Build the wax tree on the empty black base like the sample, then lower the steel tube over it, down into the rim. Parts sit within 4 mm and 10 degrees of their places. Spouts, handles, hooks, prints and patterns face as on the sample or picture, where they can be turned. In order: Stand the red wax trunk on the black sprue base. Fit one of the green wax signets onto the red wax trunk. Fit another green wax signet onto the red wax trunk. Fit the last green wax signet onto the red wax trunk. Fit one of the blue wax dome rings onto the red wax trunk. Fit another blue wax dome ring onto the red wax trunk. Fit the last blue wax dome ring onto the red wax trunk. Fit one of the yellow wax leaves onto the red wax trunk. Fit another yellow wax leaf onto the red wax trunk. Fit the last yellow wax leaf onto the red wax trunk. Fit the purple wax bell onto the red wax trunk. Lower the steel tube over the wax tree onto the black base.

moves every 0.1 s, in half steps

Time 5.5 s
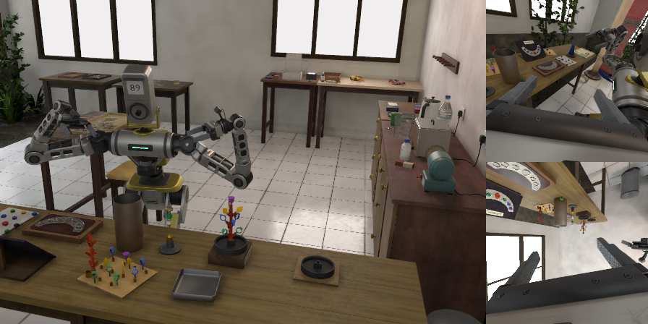C519 R331634714562537431567522571110e255671761 L444635722409525467467503594110e501692751

hold
R500498500 L500498500
R500490500e500490500 L500490500e500490500
R500478500e500478500 L500478500e500478500
R500468500e500468500 L500468500e498468500
R500460500e500460500 L500460500e498462500
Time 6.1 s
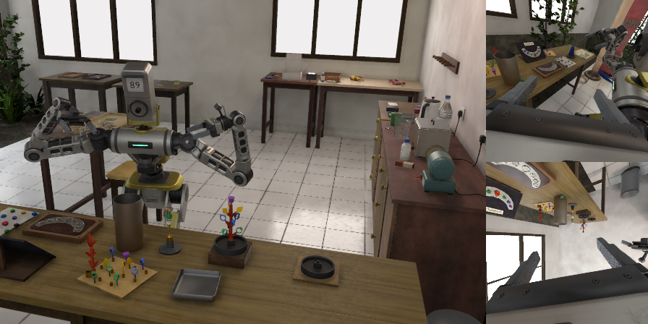C519 R331630714562537431567522571110e255667761 L444631722409525467467503594110e501688751

R500452500e500452500 L500454500e502454500
R500448500e498448500 L500450500e506448502
R500450500e498450500 L500450500e506450502
R500458500e500458500 L500458500e500458500
R500460500e500460500 L500458500e500458500
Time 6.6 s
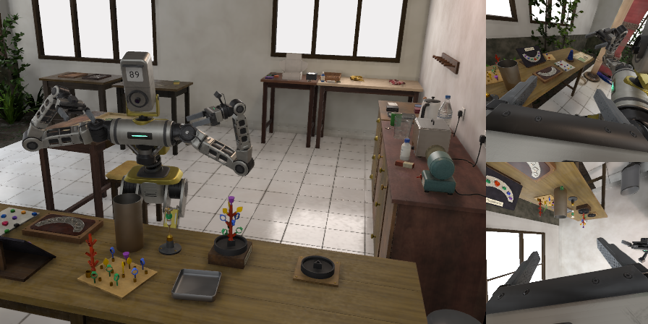C519 R331616714562537431567522571110e255654761 L444617722409525467467503594110e502675751

R500460500e500460500 L500460500e500460500
R500462500e500462500 L500462500e498464498
R500462500e500462500 L500462500e498462498
R500462500e500462500 L500460500e500460500
R500458500e500458500 L500460500e500458500
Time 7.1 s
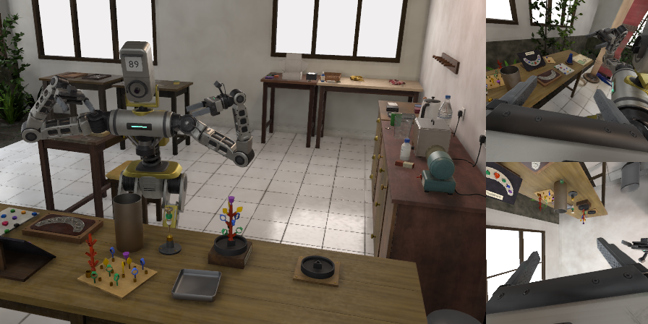C519 R331606714562537431567522571110e255643761 L444607722409525467467503594110e502664751

R502460500e500460500 L500460500e498462500
R500456500e500456500 L500456500e500458500
R500456500e500456500 L500456500e500456500
R500458500e500458500 L500458500e500460500
R500460500e500460500 L500460500e500460500
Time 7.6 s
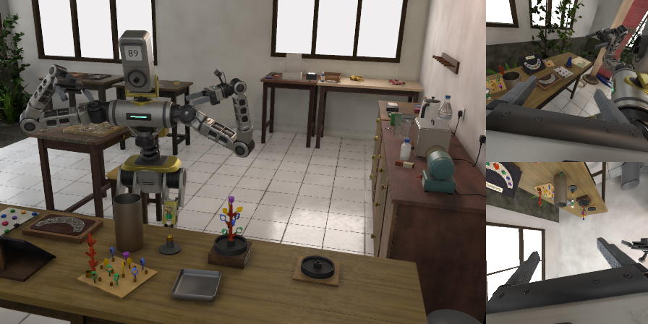C519 R331593714562537431567522571110e255631761 L444595722409525467467503594110e502652751

R500462500e500462500 L500462500e500462500
R500462500e500462500 L500462500e500462500
R500462500e500462500 L500462500e500462500
R500462500e500462500 L500462500e500462500
R500464500e500464500 L500464500e498464500
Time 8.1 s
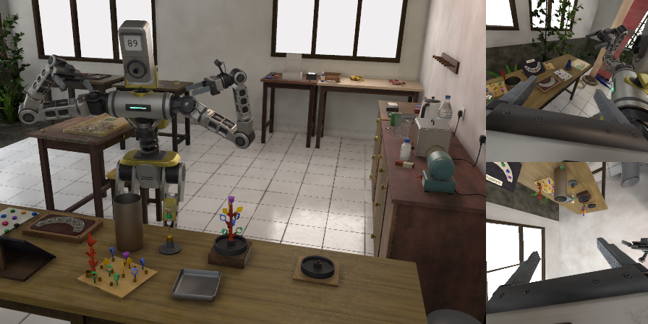C519 R331583714562537431567522571110e255621761 L444584722409525467467503594110e502642751

R500472500e502472500 L500472500e494472498
R500482500e502484500 L500482500e492484498
R500492500 L500492500
hold
hold
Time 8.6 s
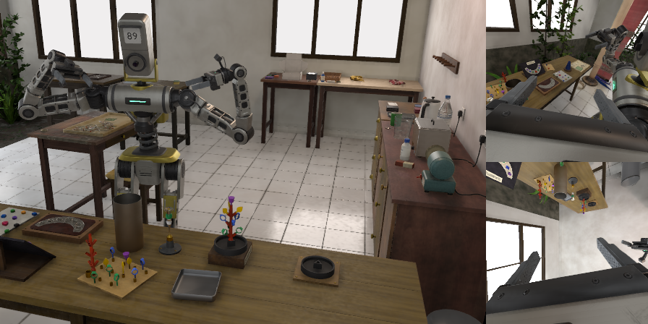C519 R331579714562537431567522571110e255617761 L444580722409525467467503594110e501638751

hold
hold
B500500501
B501500506
B502500514
B504500523
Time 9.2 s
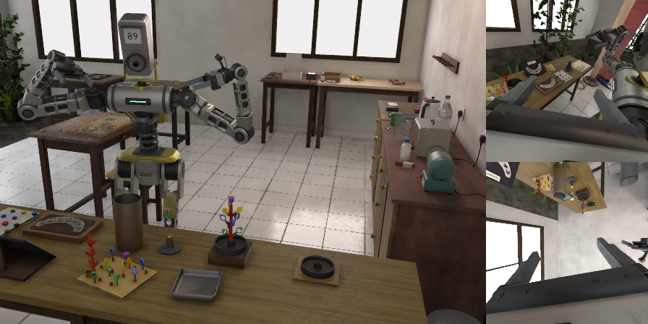C519 R333579713563537432565522572110e256617758 L445580723409525465465503594110e501638753

R502500498 B505500530
B506500537
B507500544
B508501551
L502500500 B509501557
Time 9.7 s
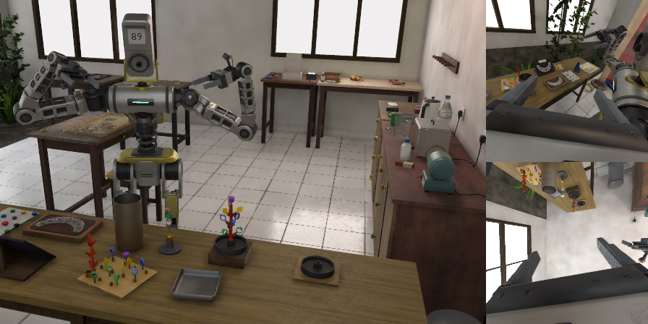C519 R345579703573537442554522581110e262617736 L454580729416525452451503587110e506637768

B511501563
B511500568
L500500500 B512500572
B512501575
R502498501 B513501578
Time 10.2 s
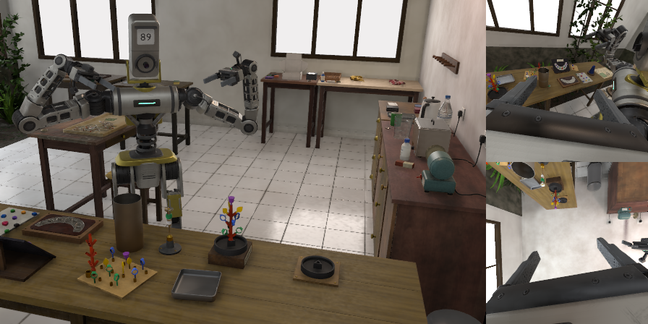C519 R369579690585537463531522593110e281616700 L468580744431525432430503572110e508638794

B513501581
B513501582
B513501583
B513501582
B513501582
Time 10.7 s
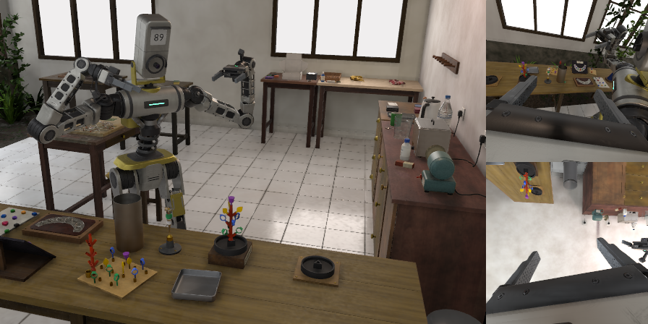C519 R401578684593537491501522598110e314616666 L479580766455525414412503547110e501638825

B513501580
R500500500 B513501578
B512501575
B512501571
B511501566
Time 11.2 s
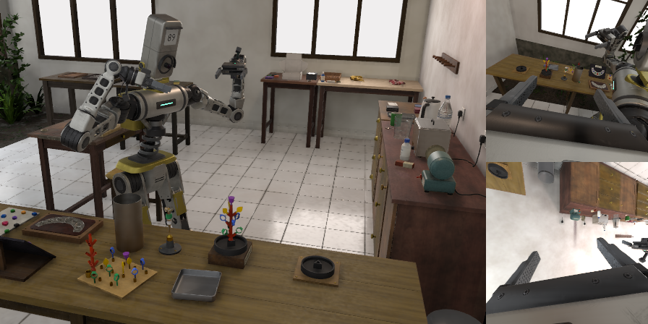C519 R429579686592537516475522594110e353616645 L482580786480525405402503522110e486638851

B510500561
B509500556
B508500549
B507501542
B506501536
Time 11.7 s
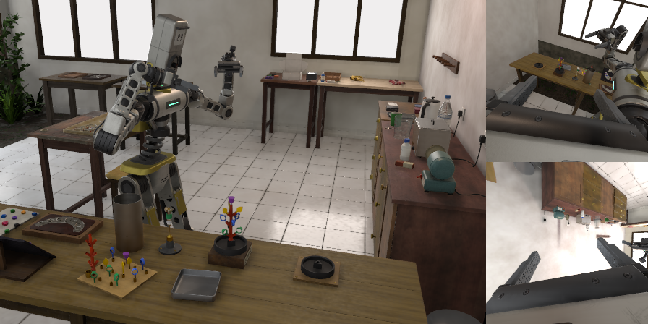C519 R451579693586537535456522587110e383616637 L481580802500525403400503500110e472638866

R497500499 L499500498 B504500529
B503500521
B502500512
hold
L502500499 B504500501
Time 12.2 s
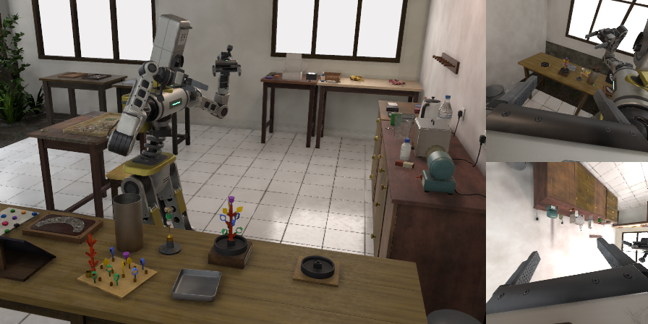C519 R458579698583537542448522583110e393616636 L480580808508525403400503492110e466638871

B511500500
B520500500
B528500500
B536500500
B543500500
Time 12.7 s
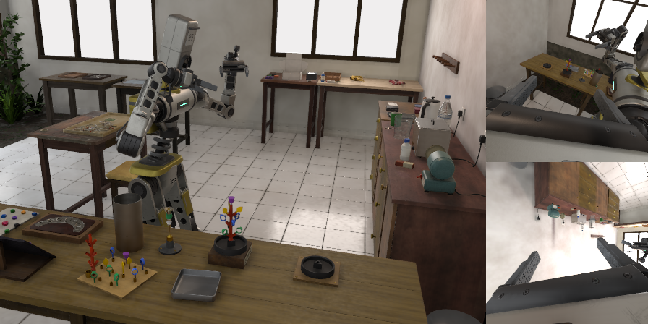C519 R469578694583537542449522583110e405616632 L491580804508525403400503492110e477637867

B549500500
B554500500
B559500500
B563500500
B566500500
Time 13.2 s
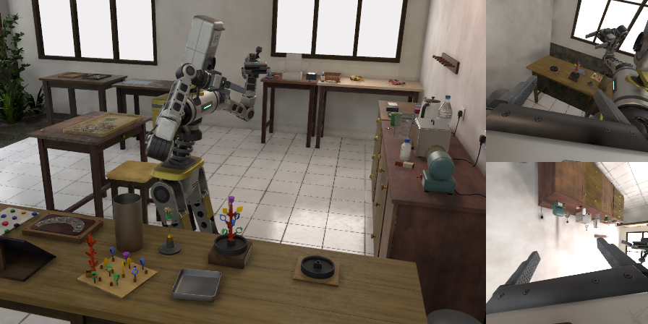C519 R494578685583537542449522583110e433616622 L516580795508525403400503492110e506637857

B569500500
B570500500
B571500500
B570500500
B568500500
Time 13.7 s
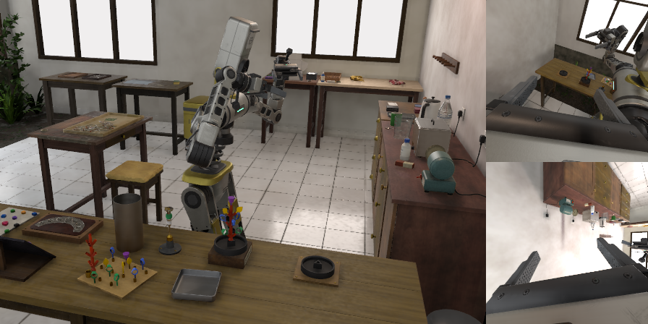C519 R534579671583537542449522583110e469616609 L556580781508525403400503492110e542637844

B566500500
B563500499
B558500499
B553500500
B547500500
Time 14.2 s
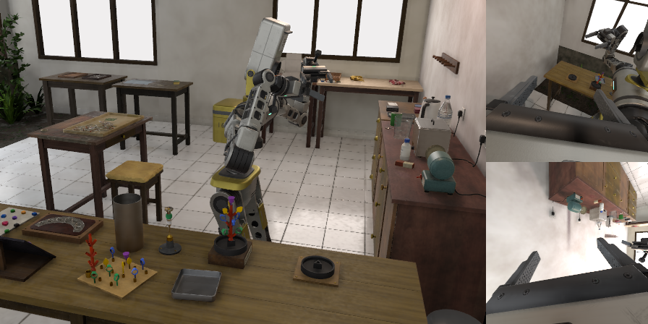C519 R566579660583537542449522583110e501616598 L588580770508525403400503492110e574637833

B541500500
B534500500
B527500500
B519500500
B510500500
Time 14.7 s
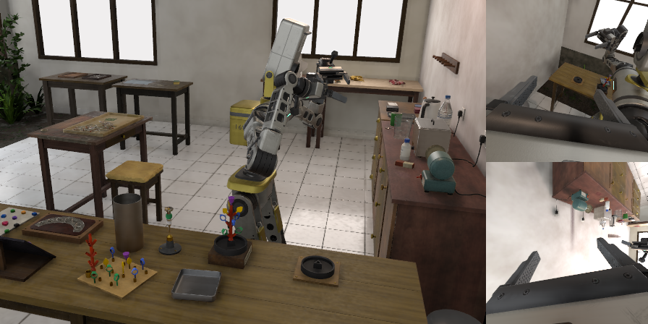C519 R582579654583537542449522583110e517616593 L604580764508525403400503492110e590637827

B504500499
B502500493
B505500485
B509499475
R501500497 B513499466
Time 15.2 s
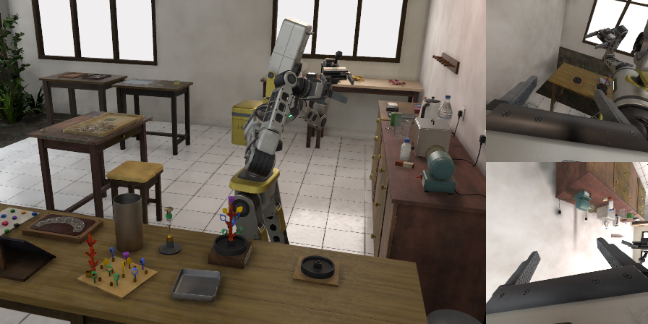C519 R582578652584537539451522585110e514616592 L607580761505525403400503495110e597637823

L501500497 B516499458
R499500498 B519500450
B521499443
B523499437
B525498431
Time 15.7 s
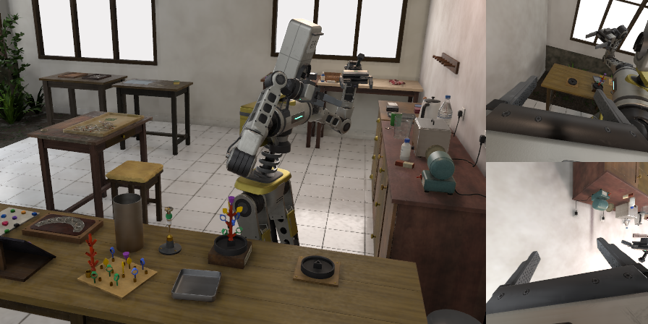C519 R575578636591537521470522593110e498617592 L623580738485525404401503516110e625637802

L499500498 B526498427
L501500497 B528498423
B529498421
B529498419
B529498419
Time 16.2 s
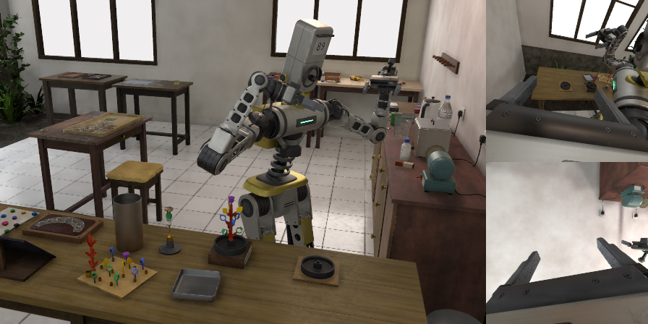C519 R562578617593537494498522598110e475617597 L637580700458525413410503544110e657637762

R497500500 B529498419
B528498421
B527498424
B526498428
B525498432
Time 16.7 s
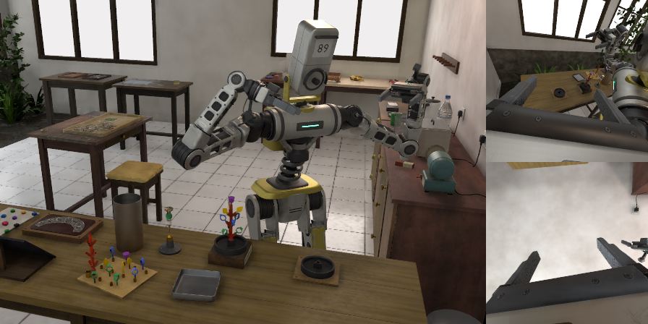C519 R542578603587537467527522594110e454617610 L639580661434525429427503569110e676637714

B523499438
B520499445
B517499452
R501500502 B514499460
L499500502 B511500468
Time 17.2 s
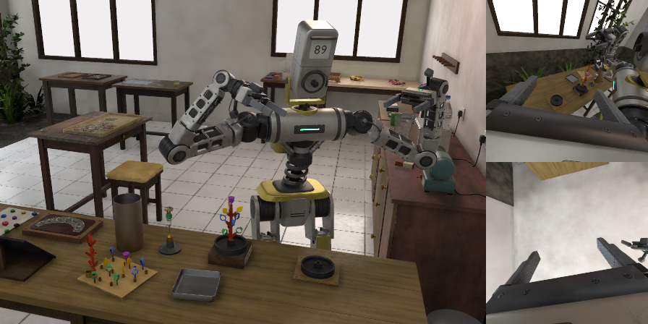C519 R527579597578537450545522587110e442617621 L634580634421525444443503582110e681637679

R502500500 L501500502 B508500477
B505500486
L502500502
R500500500
hold
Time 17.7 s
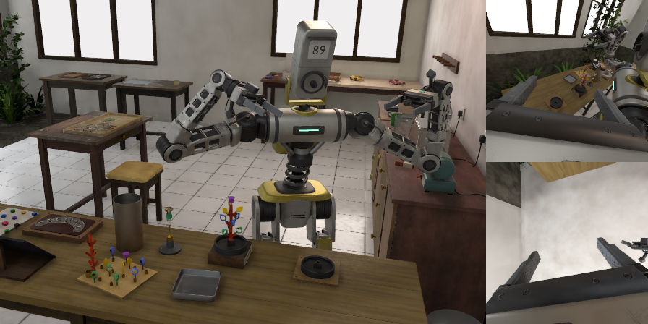C519 R524579596576537446549522584110e439617624 L632580629419525447446503584110e681637670

hold
hold
E497503
E479519
E448547
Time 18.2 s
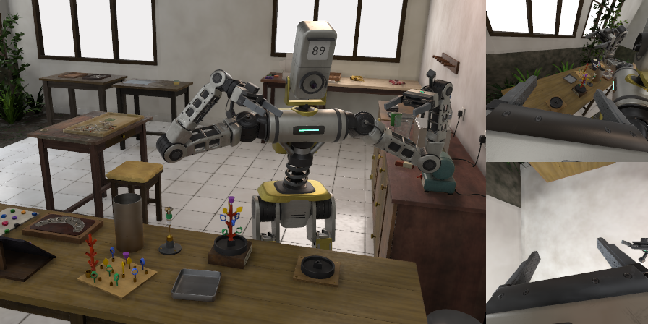C519 R524579596576537446549522584110e439617624 L632580629419525447446503584110e681637670

E415577
E391598
E385604
E398593
E428565
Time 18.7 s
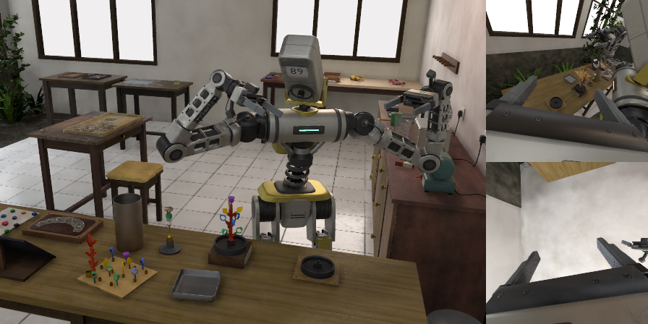C519 R524579596576537446549522584110e439617624 L632580629419525447446503584110e681637670

hold
hold
hold
hold
hold
hold
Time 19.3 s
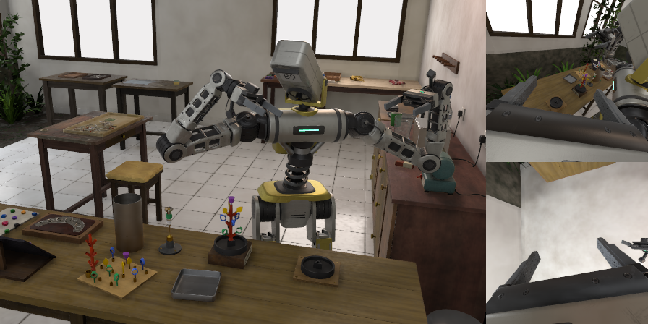C519 R524579596576537446549522584110e439617624 L632580629419525447446503584110e681637670

R498498501500500500460
R489490508500500500460 L498506496
R475486513500500500460 L494514494
R455496509503502501461 L493518492
R435514501504504500500 L493516490
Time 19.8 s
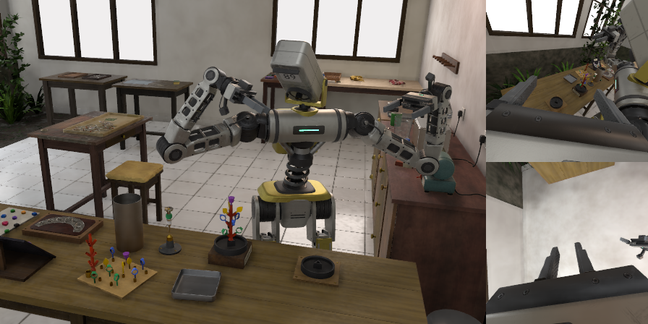C519 R516577598575537446550521584031e439618626 L631583628419525447446503584110e679640670

R422534494512510501500 L485516481
R416546488520516503500 L480516472
R423548487525522505500e499536523 L478516468
R429546486527524504500e486520542 L477516469
R432546487525526505500e480512552 L477524469499502503500
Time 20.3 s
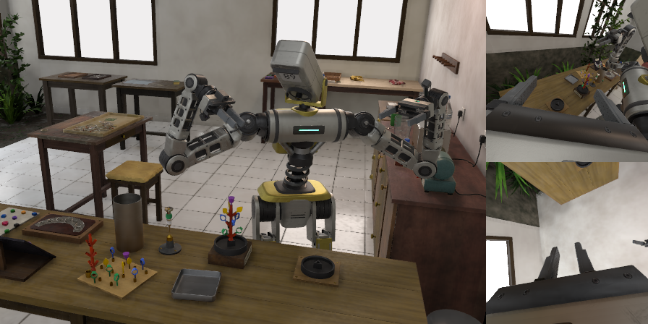C519 R496589595565549442563506577031e440630630 L625587620418525448447503584110e678642669

R432544487525528505500e482510551 L476530468
R433544486525528505500e486508546 L476532468497502504500
R433544486524528503500e488508545 L476534468497502504500
R433544486522530502500e490508544 L478538471499502503500
R433544486520532503500e492506543 L481542474499502503500
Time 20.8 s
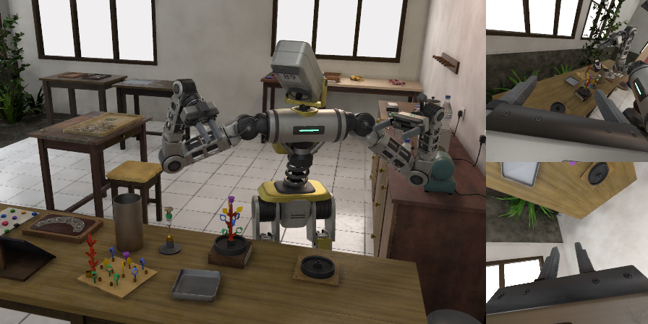C519 R477601591548564440582493557031e436633643 L619597611416521449449502586110e673650668

R435544485520532503500e493504542 L482544475499502503500
R435544485520530503500e493502542 L482544475499502503500
R433546486518532504500e493500542 L483546477499502503500
R433546486515534503500e494498544 L485548481499502503500
R435544485515534503500e493494542 L486548483499502503500
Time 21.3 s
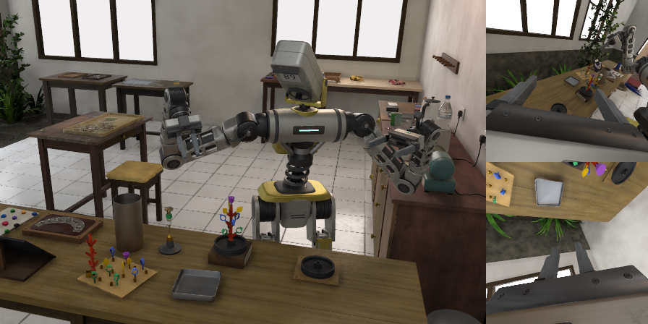C519 R459613587528575440595487528031e435634655 L614610605415518451451502587110e664660670

R435544485515532503500e494490540 L486548483499502503500
R433544486513534502500e497490536 L488548482499502503500
R433544486511534503500 L489550483499502503500
R435544485511534503500 L488550486499502503500
R435544485509536504500 L489550483499502503500
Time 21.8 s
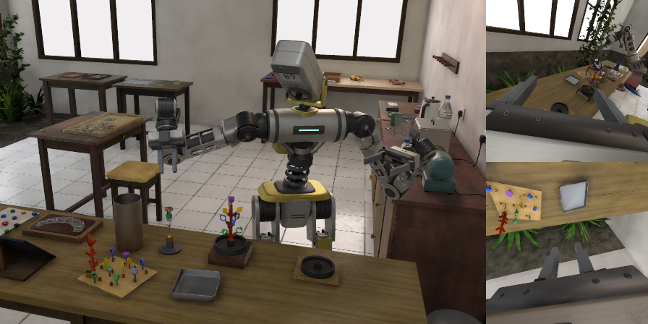C519 R441625583507583444599488495031e434633663 L611623601413515453452501588110e655668675

R433544486509536504500 L490550485499502503500
R436544487507536505500 L491550487499502503500
R436544487506536506500 L491550487499502503500
R435544485505536504500 L491550487499502503500
R435544485503536505500 L491550487499502503500
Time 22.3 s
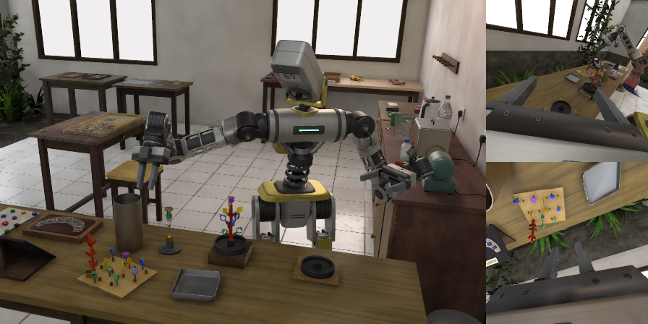C519 R423638579486586450592493462031e434634665 L608637597412512455454501589110e647673679

R435544485501536506500 L492548489499502503500
R435544485501536506500 L493546490499502503500
R435544485501536506500e495488498 L493544490499502503500
R436544487499536507500e495486498 L493538490501502502500
R436546487498534508500 L493532492
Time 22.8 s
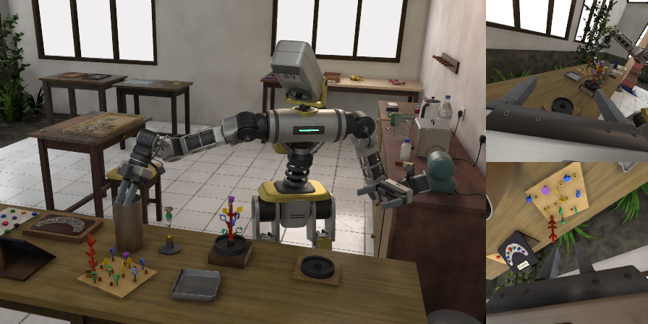C519 R405650575465584459574498433031e433631664 L606648594411509456456500590110e642675682

R432548484498530508500 L494530494
R431548482497526506500 L496530493500500500500e484506500
R441544484497518504500 L496522493
R454538486499508503500 L496516493
R468530488499502503500 L497512495
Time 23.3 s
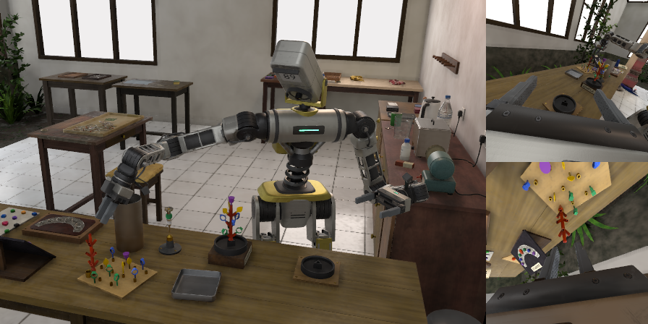C519 R390662571455582465562500421031e432628660 L605655592410509456456500590110e638676682

R479522491 L497512495
R490512494
hold
hold
hold
hold
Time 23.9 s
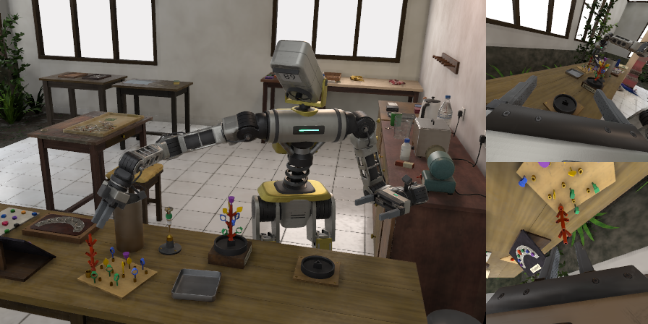C519 R388664570455582465562500421031e432627659 L605656592411509456456500590110e638676682

Re505516497
Re511530494
Re513536491
Re515538490
Re516536487
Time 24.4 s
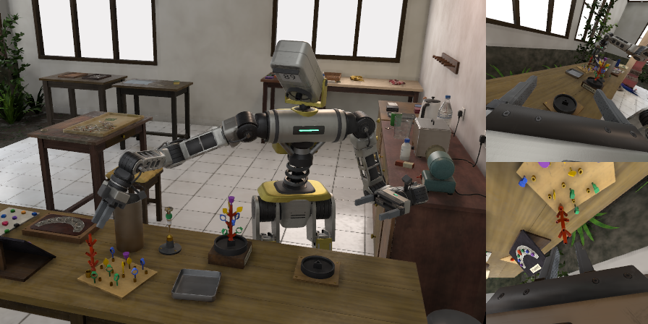C519 R388664570455582465562500421031e435635657 L605656592411509456456500590110e638677682

Re517534486
hold
hold
hold
R496506500
R491510500
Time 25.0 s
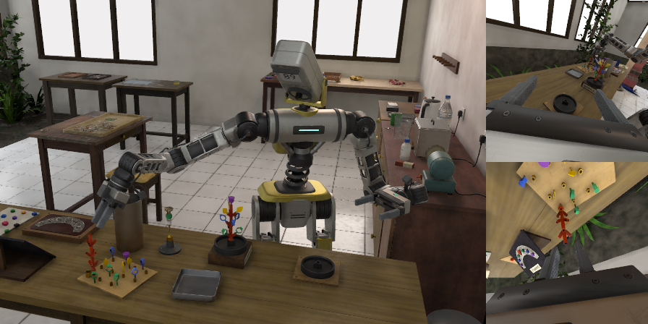C519 R388665570455582465562500421031e437639655 L605656592411509456456500590110e638676682

R490512499
R489516497
R485524492498498501500
R482530487
R484530488500500500500
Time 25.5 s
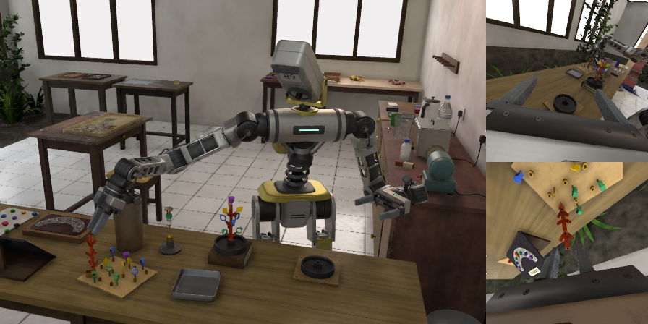C519 R384670569455582464563500422031e437639653 L605656592411509456456500590110e638676682

R485524490
R490516494
R495508496
R498504496
R499500498
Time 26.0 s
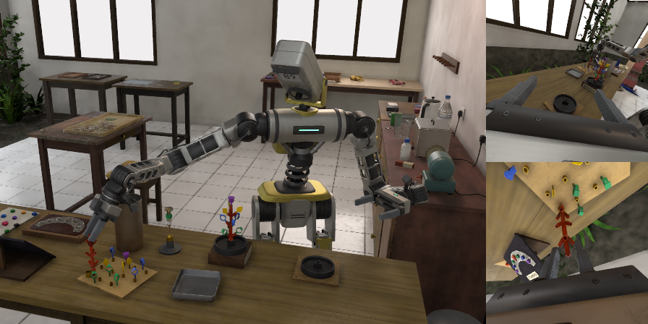C519 R382675567455582464562500422031e437639651 L605656592411509456456500590110e638676682

hold
hold
R500500500500500500496
hold
R500500500500500500496
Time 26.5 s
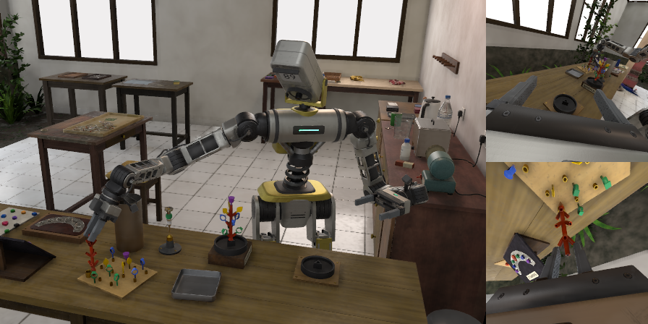C519 R382674567455582464562500422022e437639651 L605656592411509456456500590110e638676682

hold
R500500500500500500496
hold
R500500500500500500496
hold
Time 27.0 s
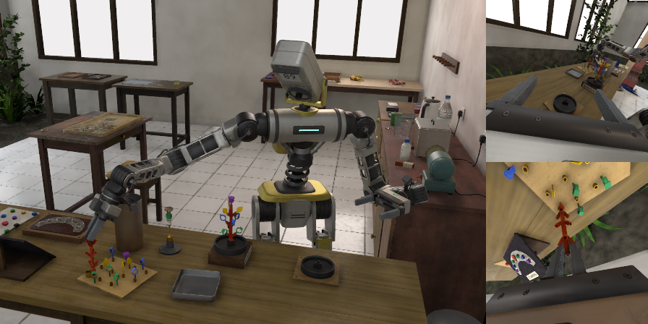C519 R382674567455582464562500422014e437639651 L605656592411509456456500590110e638676682

R500500500500500500496
hold
R500500500500500500497
hold
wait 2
R500484500
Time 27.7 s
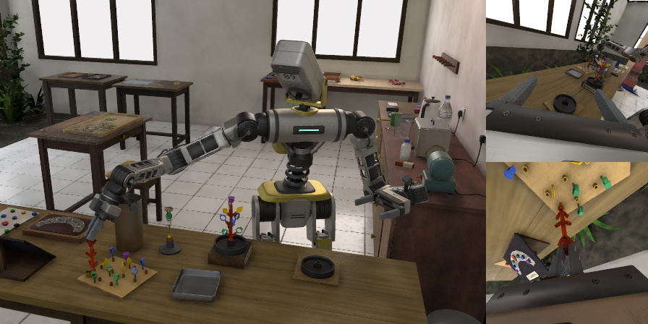C519 R382674567455582464562500422009e437639651 L605656592411509456456500590110e638676682

R502464499
R514446497
R532438492
R560442486500498500500
R588458482502496499500
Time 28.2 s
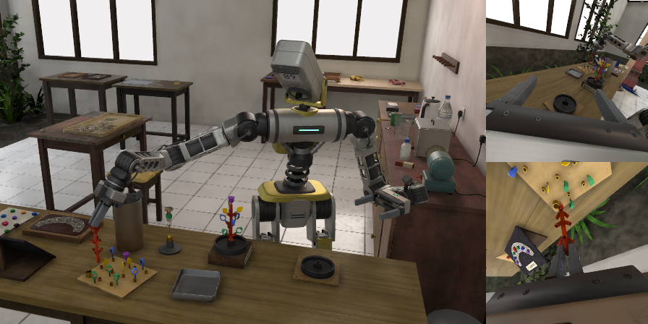C519 R389661565455582464563500422009e436635651 L605656592411509456456500590110e638676682

R602474483501492497500
R606482486501488497500
R607490488502486499500e506512494
R610492489502486499500
R611494490503486496500
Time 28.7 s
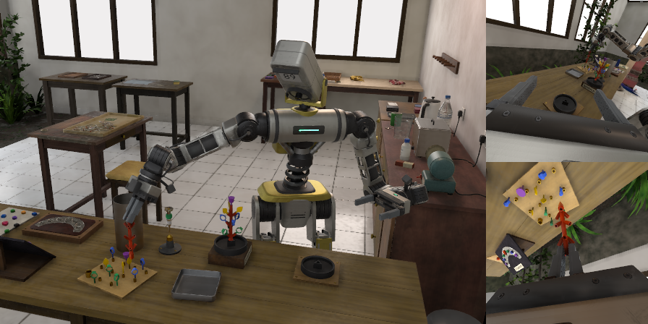C519 R417656561459582460570501429009e436637650 L605656592411509456456500590110e638676682

R611494495503484496500
R609496496502484499500
R610498497502484499500
R610498497501484497500e496478475
R609498500499486498500e494468472
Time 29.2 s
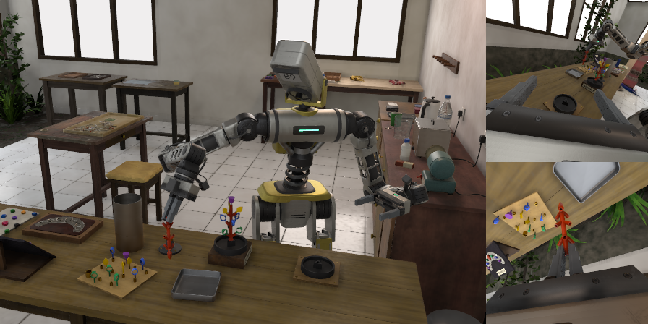C519 R444655560465583457579501439009e436634645 L605656592411509456456500590110e638677682

R609498505501486497500e504486461
R611498504501484497500e518504449
R611500504501484497500e521504446
R610500506500484500500e523502442 L500500500
R609500509499484498500e531506440
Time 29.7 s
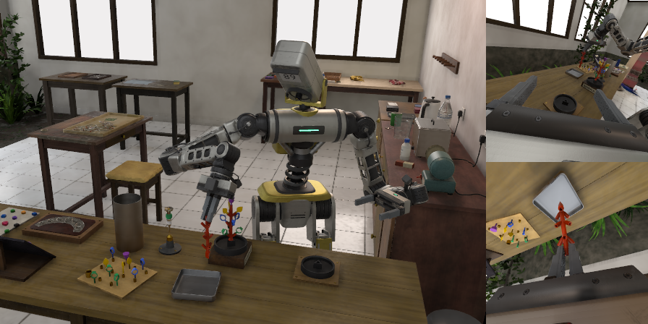C519 R477654562473584452587501452009e440633632 L605656592411509456456500590110e638677682

R609500509499484498500e537504437
R608502510499484498500e540498435
R607502513499484498500e544494433
R609504516499484498500e550492432
R610504518499484498500e560488431
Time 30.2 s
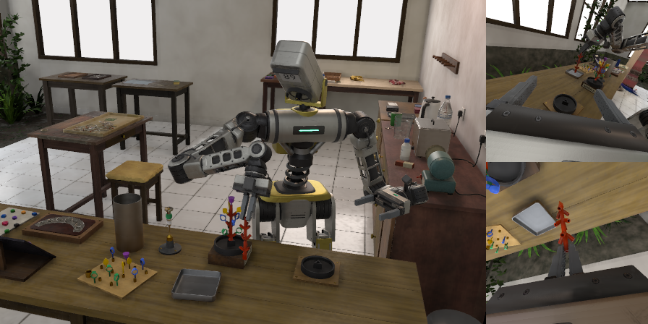C519 R504654565480583448593499464008e452632614 L604656592411509456456500590110e638677682

R608502519500484500500e567480430 L500500500
R606504520501486502497e572474432
R605504523501486502500e579468435
R606506524500486500500e584462441
R606508527498486501500e590456447
